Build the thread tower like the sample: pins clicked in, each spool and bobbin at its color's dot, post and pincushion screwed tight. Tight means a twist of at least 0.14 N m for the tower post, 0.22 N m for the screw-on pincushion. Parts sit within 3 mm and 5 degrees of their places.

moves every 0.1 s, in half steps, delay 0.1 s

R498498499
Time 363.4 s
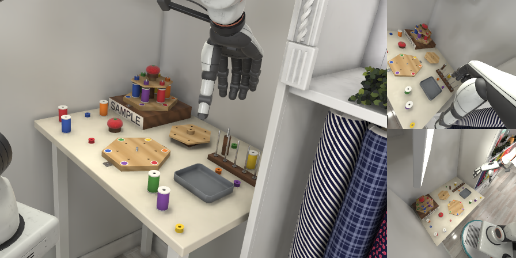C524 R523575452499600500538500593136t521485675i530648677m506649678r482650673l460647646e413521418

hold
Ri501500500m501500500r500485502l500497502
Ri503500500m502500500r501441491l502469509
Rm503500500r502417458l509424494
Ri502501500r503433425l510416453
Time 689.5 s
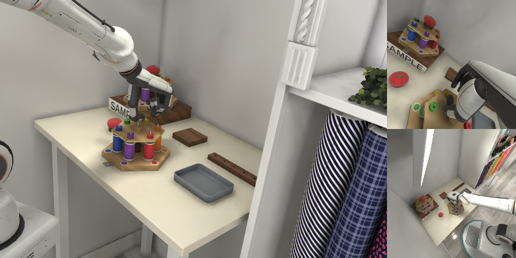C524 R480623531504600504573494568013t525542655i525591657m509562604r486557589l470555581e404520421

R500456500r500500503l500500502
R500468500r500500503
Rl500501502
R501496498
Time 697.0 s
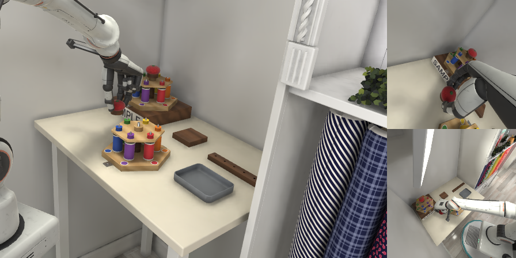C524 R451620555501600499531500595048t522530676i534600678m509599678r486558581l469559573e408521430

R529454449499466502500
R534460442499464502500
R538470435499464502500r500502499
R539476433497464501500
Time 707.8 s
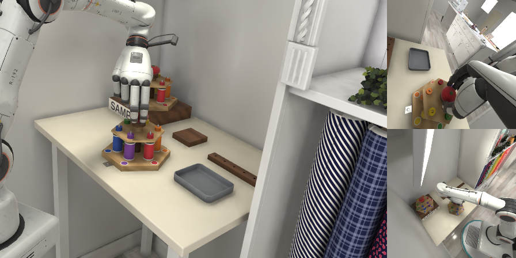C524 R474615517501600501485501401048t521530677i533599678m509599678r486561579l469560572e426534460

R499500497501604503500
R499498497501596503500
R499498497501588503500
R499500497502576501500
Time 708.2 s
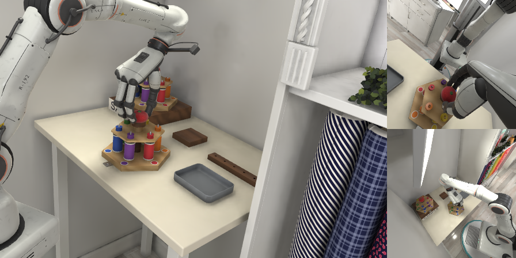C524 R474615517501600500422500437048t521530676i533599678m509599678r486561579l469560572e434536459

R499498497502562501500
R499498497502534501500t504517497
hold
hold
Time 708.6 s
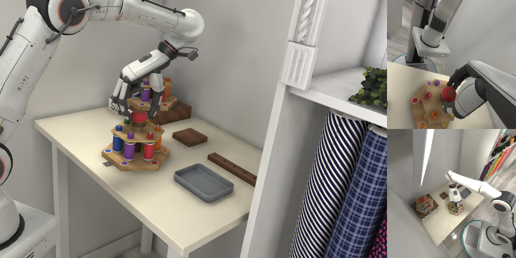C524 R474615517501600499405501469048t521530676i533599678m509599678r486561579l469560572e435535455

R499498497t503516497i499493499m500494498
R499498497502498501500t501507499i500497499m500497499
R499496497501494503500t499500500i500500499m500501500
R499498497499488502500t500499500i500501500
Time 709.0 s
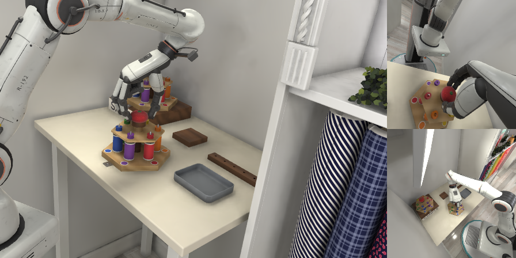C524 R474615517501600500405501468049t522529677i534599678m509599678r486561579l469560572e435535455

R501498498500468500500t500499500i500502500m500502500
R501498498500446500500t500498500i500502500m500502500
R499498497498430499500t500496500i500504500m500504500
R499500497498418499500t500494500i500507501m500508500r500497504l501497504
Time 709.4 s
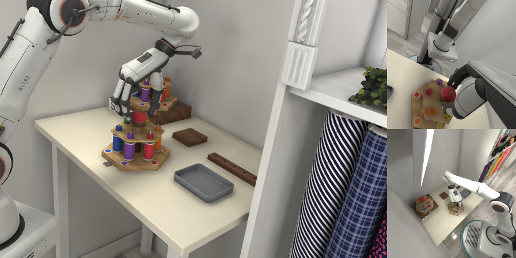C524 R474615517500600501424501435056t522526677i534603677m509603678r486561579l469560572e434536459

R499500497498410499500t500497500i500506501r500498505l500498504
R501498498499402497500i500504500r500497509l501498507
R501498498499398497500r500500506l501499504
R501498498497396497500r500500505
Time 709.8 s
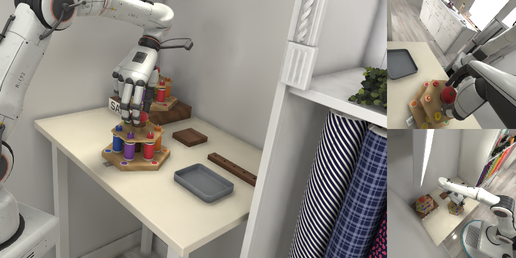C524 R474615517499600502476501403065t522523677i534609678m509609678r486558587l469557579e427534460

R501498498499394497500r500500503l500500502
R500498500499396497500r500500503l500500502
R498498499499396497500r500500503l500500502
R498498499501398498500r500499502l501500502
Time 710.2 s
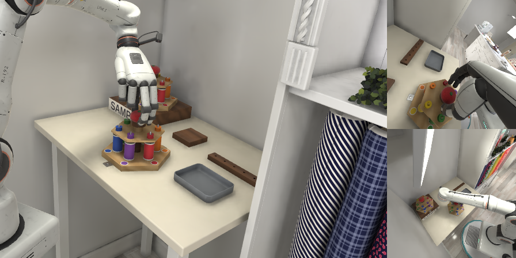C524 R475615517499600500561500421065t522523677i534609678m509609678r486558592l469556582e413525446

R498498499503396499500l501500502
R498500499503396499500r500499501
R497498501503398499500l500499502
R498498499503398499500
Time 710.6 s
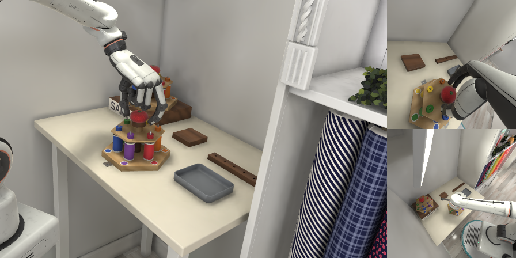C524 R475615517499600499597501477065t522523677i534609678m509609678r486557594l470556584e407521430

R498498499503410499500
R498498499505428497500l501500500
R498496499504440499500
R498496499504446499500
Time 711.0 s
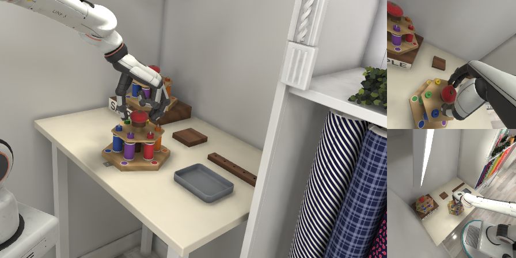C524 R474615517499600498592501539065t522523677i534609678m509609678r486557594l470555585e400520413

R500498500504450499500
R501498498503456499500
R502496501503460499500
R502498501502462501500
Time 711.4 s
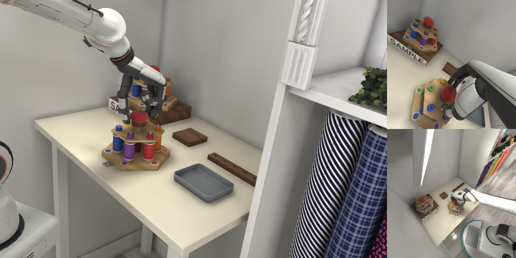C524 R474615517500600499571501570065t522523677i534609678m509609678r486557594l470555585e396521409

R503500499502462501500
R501498498502462501500
R500498500502460501500
R500498500501460503500
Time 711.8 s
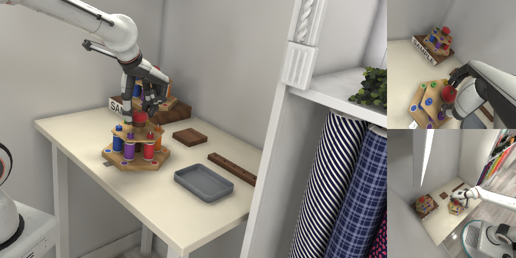C524 R474615517501600499544501590065t522523677i534609678m509609678r486557594l470555585e396520412

R500500500501460503500
R500498500502458501500
R500498500502452501500
R500498500501446503500
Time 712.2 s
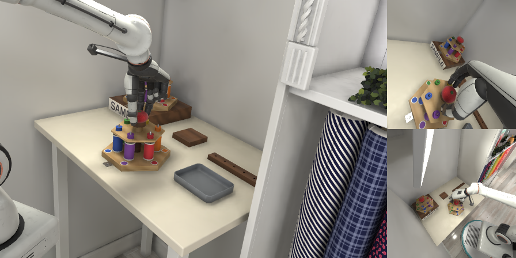C524 R474615517501600499516500599065t522523677i534609678m509609678r486557594l470555585e399520415

R500500500499442502500
R500500500499436502500
R500500500499426504500
R500500500497416503500
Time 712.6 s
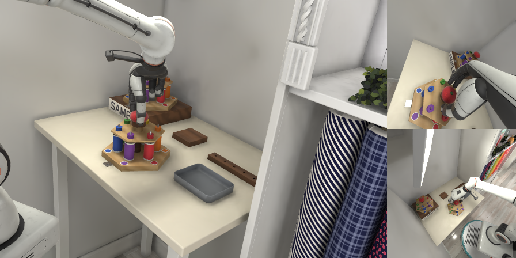C524 R474614517501600500470500595065t522523677i534609678m509609678r486557594l470555585e408520423

R500500500497408501500
R501500498497406503500
R501500498497414503500
R500500500497430503500
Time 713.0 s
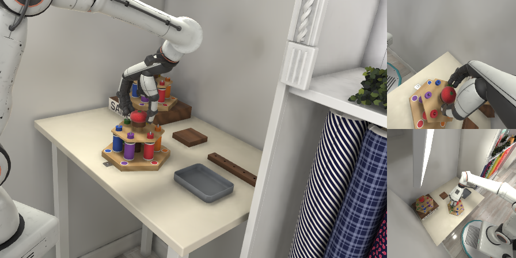C524 R474614517502600501412501548065t522523677i534609678m509609678r486557594l470555585e427526439

R498500499497458503500
hold
R499498497497498501500
R499498497
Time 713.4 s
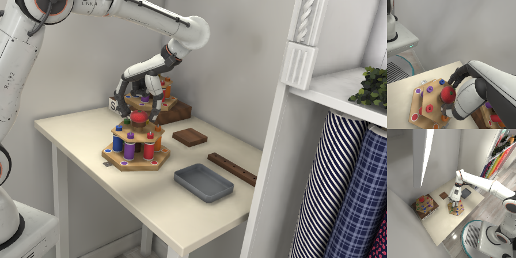C524 R474615517500600501405500531065t522523677i534609678m509609678r486557594l470555585e431528443

Rt500502500i500499500m500498500
Rt500505500i500495500m500495500
Rm500495500
Rt499505500i500495500m500495500
Rt499504500i500496500m500495500
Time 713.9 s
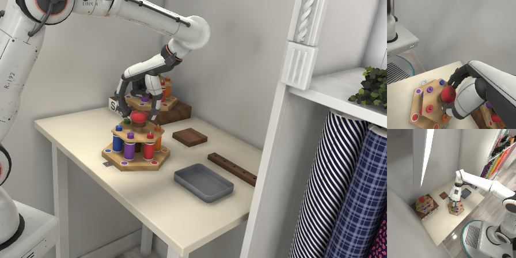C524 R474615517500600500405500531057t522527677i534605678m509605678r486557594l470555585e431529444

Rt500499500i500496500m500495500
Ri500496500m500495500
Ri500496500m500495500
Ri500496500m500500499
Rt500503500i500499500m500498499
